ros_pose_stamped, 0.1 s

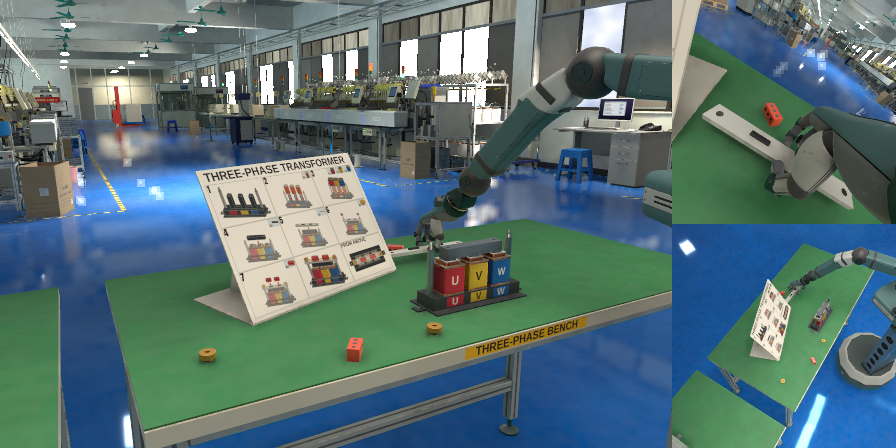R 578 513 20, -9 19 -98, 89 45 0, 13, tips 18 25 107, 19 63 110, 7 44 63. Base. Camera -804 656 416, 97 6 -23, 6 -100 -1
pose: {position: {x: 0.5776, y: 0.5131, z: 0.0196}, orientation: {x: -0.519, y: -0.848, z: -0.058, w: 0.090}}
gripper: {position: 0.0132}
thumb: {thumb_x: 0.0181, thumb_y: 0.0254, thumb_z: 0.1075}
index: {index_x: 0.0190, index_y: 0.0635, index_z: 0.1095}
middle: {middle_x: 0.0065, middle_y: 0.0439, middle_z: 0.0634}
base: {forward: 0.0000, left: 0.0000, turn_left: 0.000}

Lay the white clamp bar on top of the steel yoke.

pose: {position: {x: 0.5779, y: 0.5085, z: 0.0722}, orientation: {x: -0.521, y: -0.846, z: -0.076, w: 0.087}}
gripper: {position: 0.0002}
thumb: {thumb_x: 0.0165, thumb_y: 0.0283, thumb_z: 0.1044}
index: {index_x: 0.0202, index_y: 0.0512, index_z: 0.1037}
middle: {middle_x: 0.0065, middle_y: 0.0444, middle_z: 0.0632}
